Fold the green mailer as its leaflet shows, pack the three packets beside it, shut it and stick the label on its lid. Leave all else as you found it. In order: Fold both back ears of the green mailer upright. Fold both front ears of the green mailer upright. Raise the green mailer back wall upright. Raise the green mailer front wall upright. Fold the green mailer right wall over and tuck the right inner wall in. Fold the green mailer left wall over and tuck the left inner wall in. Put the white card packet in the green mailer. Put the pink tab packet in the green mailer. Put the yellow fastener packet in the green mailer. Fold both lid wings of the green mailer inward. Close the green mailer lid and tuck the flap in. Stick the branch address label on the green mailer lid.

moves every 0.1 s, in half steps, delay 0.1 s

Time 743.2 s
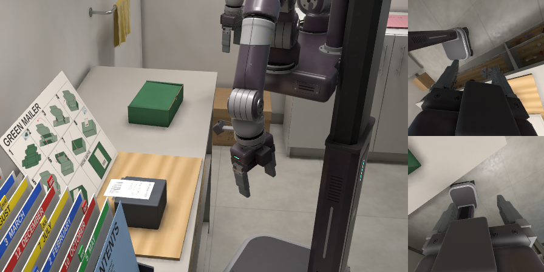C529 R534682752500600500546500589094e560563731 L533685525520597516426526439077e536576557

B473534417
B473535416
B473535416
B473534416
B474533419
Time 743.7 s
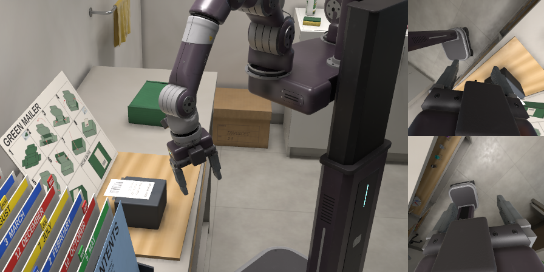C529 R569682740499600500571500571094e588563713 L499685525524597510410526464077e511576555

B475532421
B476530425
L500498502 B477528430
B478526435
R502500502 B480524442
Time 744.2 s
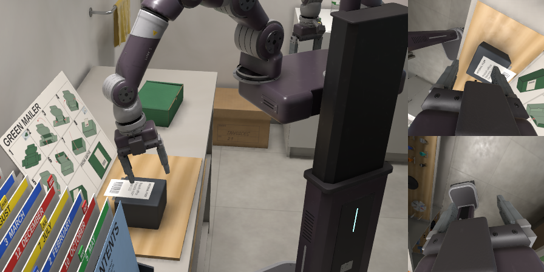C529 R597682721500600500588500548094e608563690 L469685534526597502404526491077e489576560

B483520449
B486517456
B488514464
B490511472
B493508481
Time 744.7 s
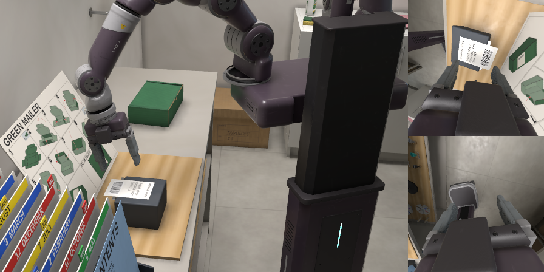C529 R611682706500600500595500531094e616563673 L452685544526597498404526508077e477576566

B497504490
hold
hold
hold
hold
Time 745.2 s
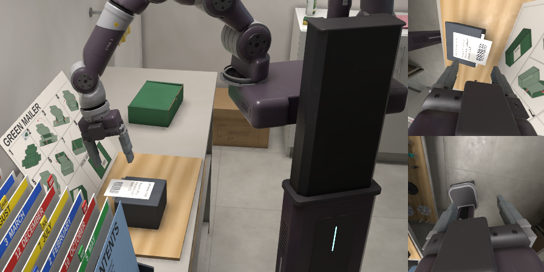C529 R614682702500600500596500528094e618563669 L449685547526597497404526512077e474576568

hold
L503500497500500516500
L508498494502500529500
L512496494500500508500
L510496494499498479500
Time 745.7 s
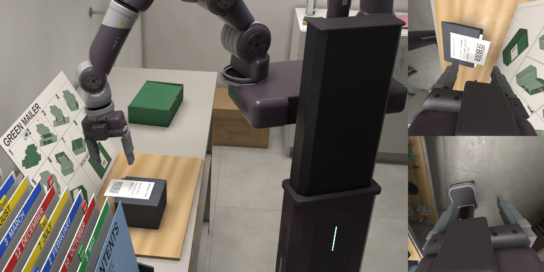C529 R613682702500600500596500528094e617563669 L449686546516599497402516512077e478573567

L501498496499498477500
L498500498
hold
hold
hold
